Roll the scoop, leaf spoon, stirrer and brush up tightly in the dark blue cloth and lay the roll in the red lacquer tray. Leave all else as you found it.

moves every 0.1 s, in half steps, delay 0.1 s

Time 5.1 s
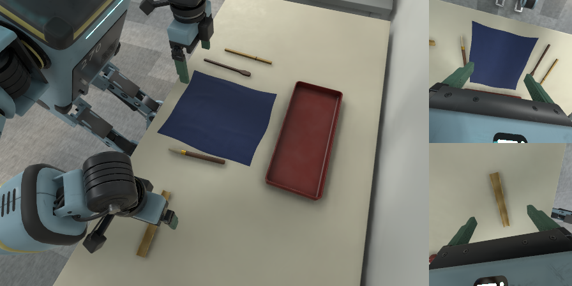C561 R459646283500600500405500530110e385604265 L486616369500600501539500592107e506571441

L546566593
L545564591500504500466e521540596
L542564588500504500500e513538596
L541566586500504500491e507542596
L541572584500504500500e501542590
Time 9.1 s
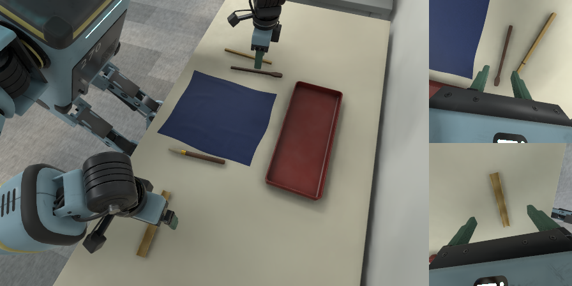C561 R460646283500600500405500530110e385604265 L530648403500600500525500597048e514593478

L499528503e499504504
L497554505
L497558505
L499550503
L500530500
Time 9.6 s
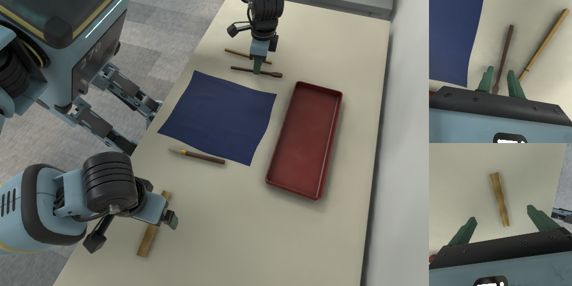C561 R460646283500600500405500530110e385603265 L530658404500600500525500597031e514596478

L500516500
hold
L500502500
L500502500500500500469
hold
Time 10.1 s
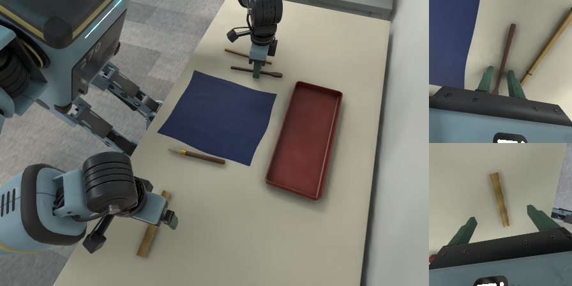C561 R459646283500600500405500530110e385603265 L530661404500600500525500597031e514598478

hold
hold
hold
hold
hold
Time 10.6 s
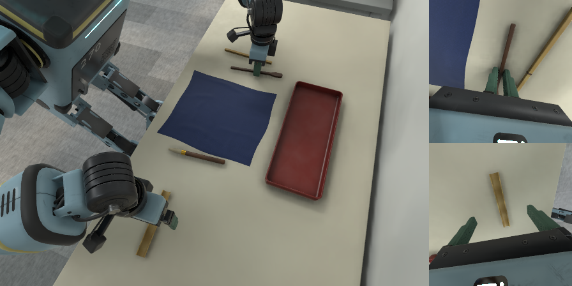C561 R459646283500600500405500530110e385603265 L530661404500600500525500597012e514598478

hold
L497476499
L496452493500496500500
L489448470499476498500
L478460450500454500500
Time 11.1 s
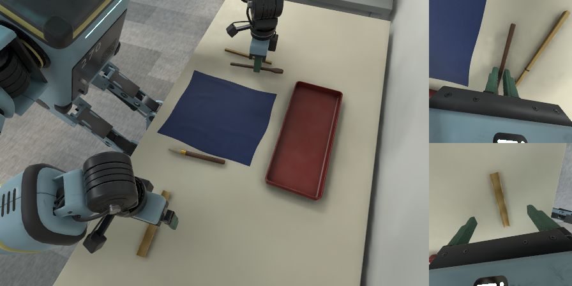C561 R460646283500600500405500530110e385603265 L529655403500600500522500598012e514596478

L473468435500442500500
L472478431498438501500e503480436
L473486435498438501500
L475492439498438501500
L475498439498438501500
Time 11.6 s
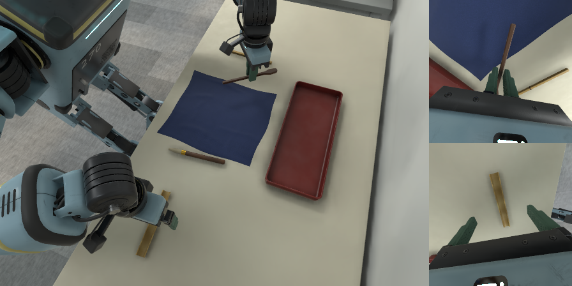C561 R459646283500600500405500530110e385604265 L522648386500600500468500595012e514591463

L475502441500438500500
L475504441500438500500
L475504439498438501500
L475504439498438501500
L475504441500440500500
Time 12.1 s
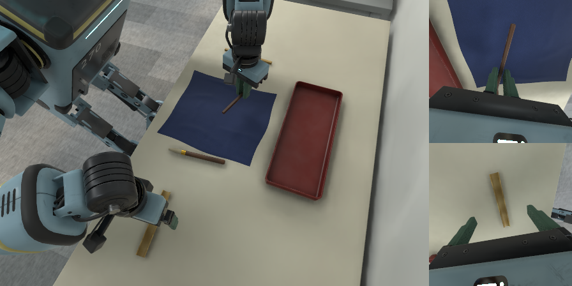C561 R460646283500600500405500530110e385604265 L516649371500600500425500566012e513591447

L476504444500458500500
L479502452498480501500
L487500471497492499500
hold
L500500500500500500500
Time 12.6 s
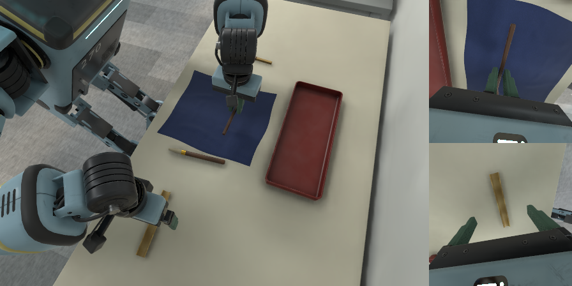C561 R459646283500600500405500530110e385604265 L511649358500600500408500539012e509592435

hold
hold
R500512500500500500477 L500514508
R498522501498500501460 L500530515e505508511
R498526501498500501462 L502534512500498500500
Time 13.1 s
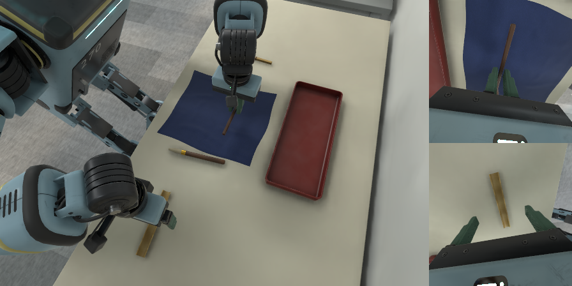C561 R459648283500600500405500530094e385604265 L511651359500600500408500539012e509592435

R497526499500500500460 L500526506
R497526499500500500467 L501526502
R500528500 L500526500
R500534500 L500520500
R500542500 L500512500
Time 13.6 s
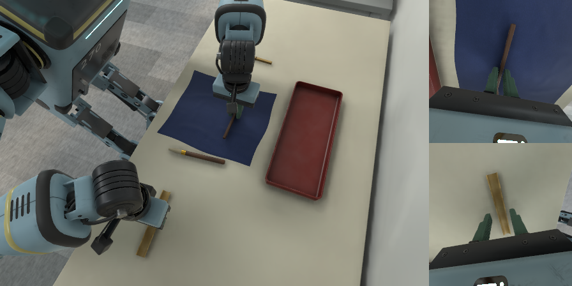C561 R459655283500600500405500530040e384606266 L511659360500600500408500538012e510595436

R500532500 L500508500
R500518500 L500506500
R500506500499502498500
R500502500
hold
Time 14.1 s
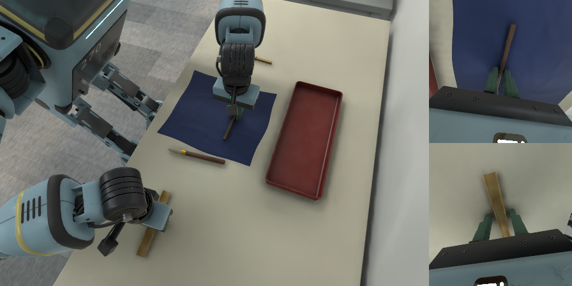C561 R459661283500600499405500531040e384608266 L511660360500600500408500538012e510597436

R500500500500500500460 L500500500500500500510
L500500500500500500507
hold
hold
hold
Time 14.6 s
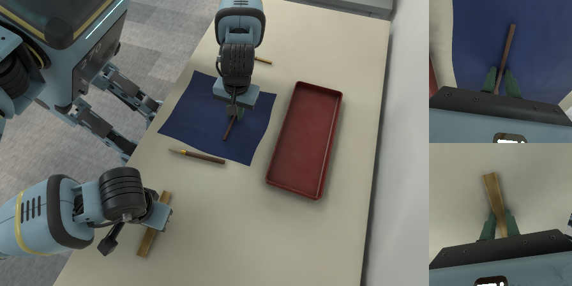C561 R459661283500600499405500531021e384608266 L511660360500600500408500538019e510597436

hold
R504472505 L501472502
R509448516 L503448510500496500500
R525450553e542490501 L509444535500476500500
R542468589501502502500e576498508 L513458563500454500500
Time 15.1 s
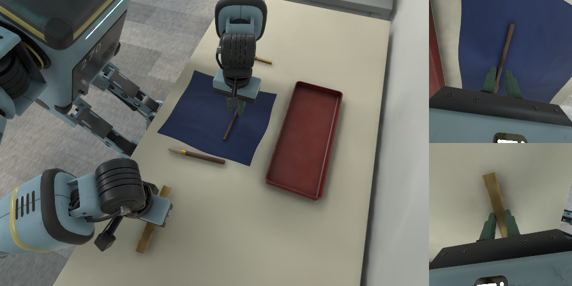C561 R460654285500600499405501531021e385607266 L511653362500600500406500535019e510594437

R556480606501504502500 L519470582500440500500
R557486610 L520480590501434502508
R555492611502504499500 L519486588501432502500
R556496612 L520492584500434500509
R558500612500504500500e605504549 L519500582500434500500e500490580
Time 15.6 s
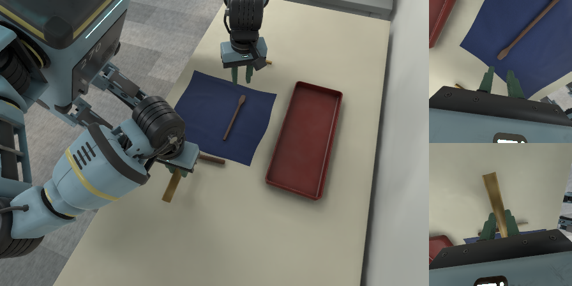C561 R475650314500600500406500534021e410609271 L516647384500600500402500478034e514589458

R560502611500504500500e601500556 L519502582500434500506
R560502613500504500500 L519502582500434500500
R558504614502504499500 L519502582500434500507
R556504612502504499500 L519504582501432502500
R555502609 L519502580501436502500
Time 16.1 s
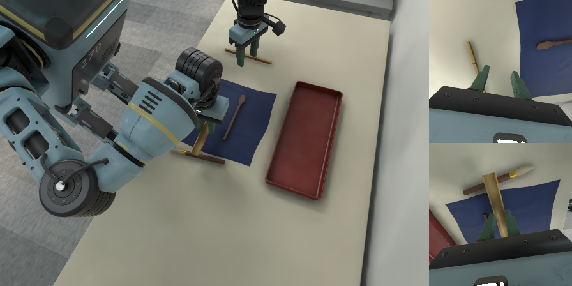C561 R492651344499600500407500537021e437610287 L521647406501600500433500426047e513587480

R547502592499502498500 L516502572500456500500
R535502567 L513502561500476500500
R519502534 L507502536500490500500
R505500511
Re499494498
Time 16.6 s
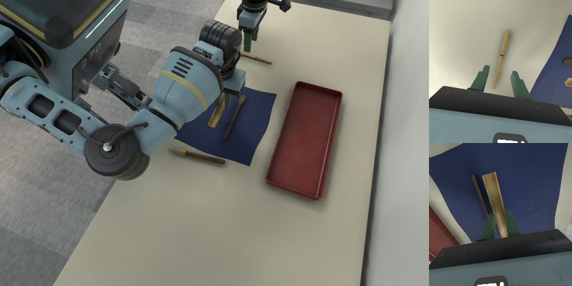C561 R501651362500600499408501539021e452610305 L525648421500600500458500409047e508589495

hold
hold
R505522496 L497526503500500500479
R511542495501502502500 L494552506e501516502
R509548495 L494560506e501518502
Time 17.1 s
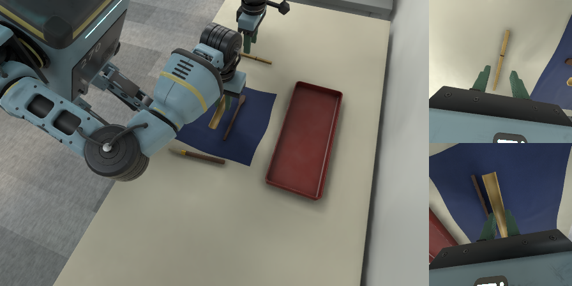C561 R502654362500600499408500539021e452610304 L524652421500600500457500409036e508590496

R504540499 L497548503
R502526499 L498532501
R500514500 L500518500
R500506500
hold
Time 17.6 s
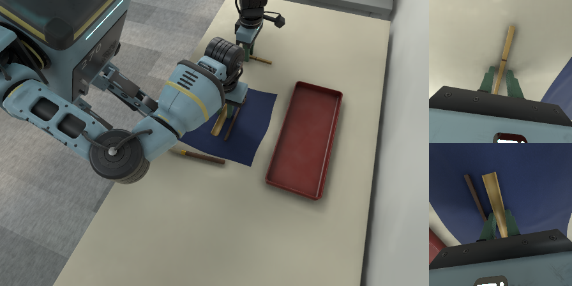C561 R502661361499600499408500539021e451615305 L523661422500600500458500409026e509594496

R500506500502500499510 L500502500500500500474
R501506497502500499508
R499504498500500500500
R500504500
hold
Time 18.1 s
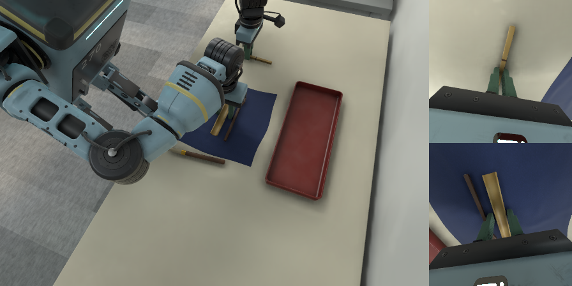C561 R502661361500600500408500539029e451615305 L523661422500600500458500409007e509594496

hold
hold
hold
hold
hold
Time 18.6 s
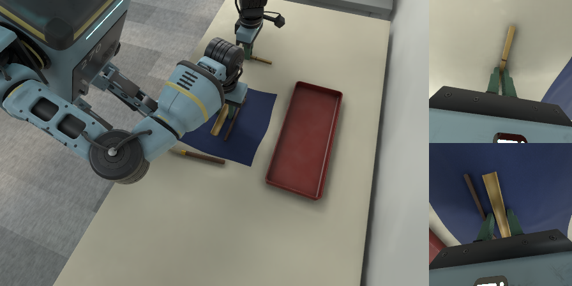C561 R503661361500600500408500539029e451615305 L523661422501600500458500409007e509594496

hold
hold
hold
hold
hold
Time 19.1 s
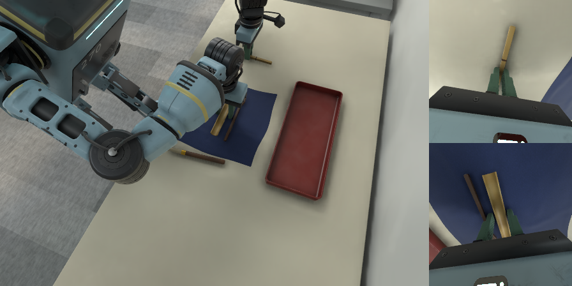C561 R503661361500600500408500539029e451615305 L523661422501600500458500409007e509594496

hold
hold
hold
hold
hold
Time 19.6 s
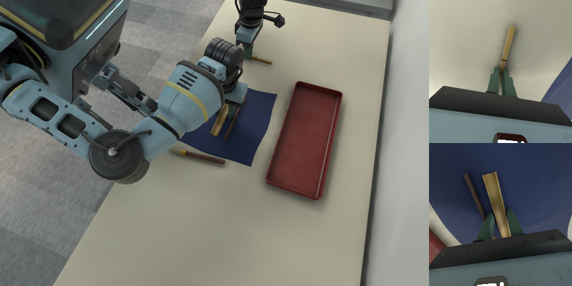C561 R503661361500600500408500539029e451615305 L523661422501600500458500409007e509594496

hold
hold
hold
hold
hold
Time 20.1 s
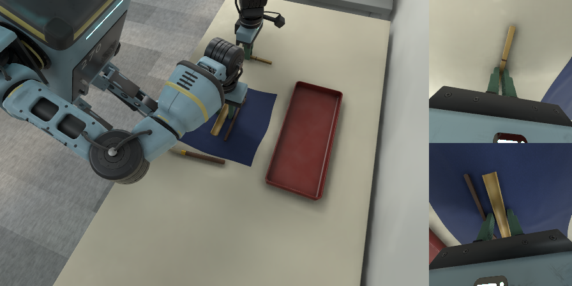C561 R503661361500600500408500539029e451615305 L523661422501600500458500409007e509594496

hold
hold
hold
hold
hold
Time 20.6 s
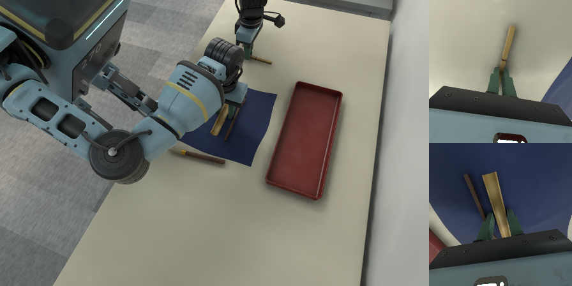C561 R503661361500600500408500539029e451615305 L523661422501600500458500409007e509594496

hold
hold
hold
hold
hold
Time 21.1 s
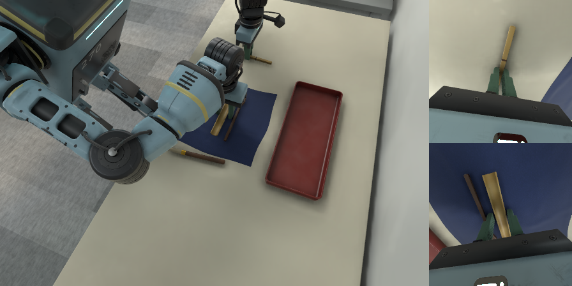C561 R503661361500600500408500539029e451615305 L523661422501600500458500409007e509594496

hold
hold
hold
hold
hold
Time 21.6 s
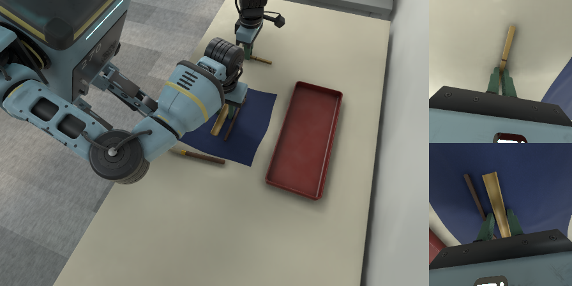C561 R503661361500600500408500539029e451615305 L523661422501600500458500409007e509594496

hold
hold
hold
hold
hold
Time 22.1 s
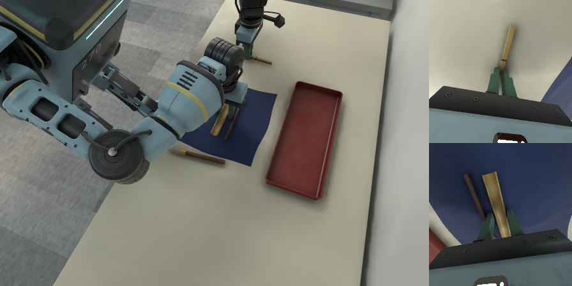C561 R503661361500600500408500539029e451615305 L523661422501600500458500409007e509594496

hold
hold
hold
hold
hold
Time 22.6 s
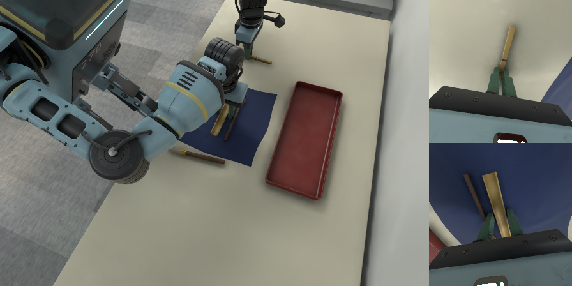C561 R503661361500600500408500539029e451615305 L523661422501600500458500409007e509594496

hold
hold
R499478498
R496452495500496500500 L499498498
R490446482499478498500e492468480 L499476496
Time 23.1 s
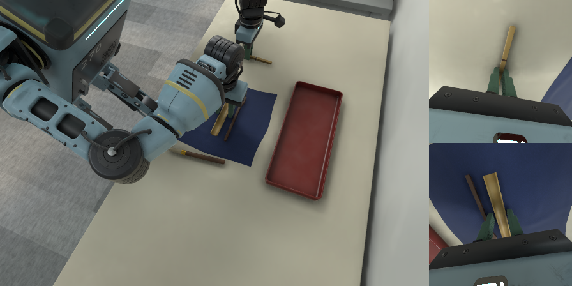C561 R502658361500600500408500539029e451615305 L523661422500600500458500409007e509594496

R481458466500458500500e481470466 L496452489500504500500
R475468453500444500500 L488448462500526500500
R473478448500438500503 L479458433503550501500
R473486448500436500500 L476470415502564499500
R474490451500436500503 L475480412500566500500
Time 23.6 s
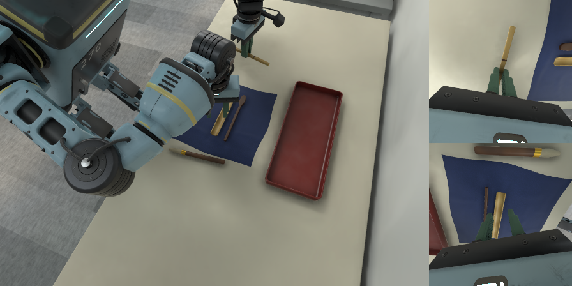C561 R497649352500600500400500501032e446608296 L521651414500600500441500419007e511589489

R476496455498436501500 L474488416500564500500
R476500455498436501504 L475494420500564500500
R476502455500436500500e463490463 L476500422500566500500e503496424
R477502453500436500504e462494466 L476502422500566500500
R477502453499436498500e461498468 L477502419500564500500
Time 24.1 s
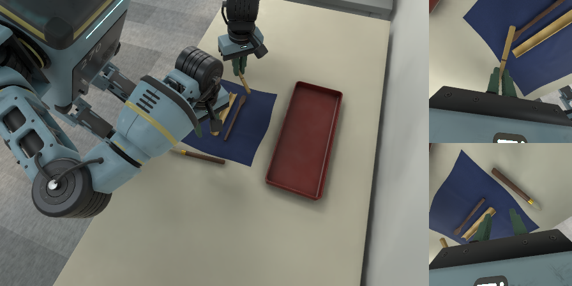C561 R490648338500600500420500440043e437607286 L514648390500600501403500474007e514588468

R476504455500436500504e461498470 L477504419498564501500
R476502455498436501500 L476504422498564501500
R476502455498438501500 L476502424499562498500
R475502453500456500500 L479502431499544498500
R476502455500476500500 L482504443500524500500
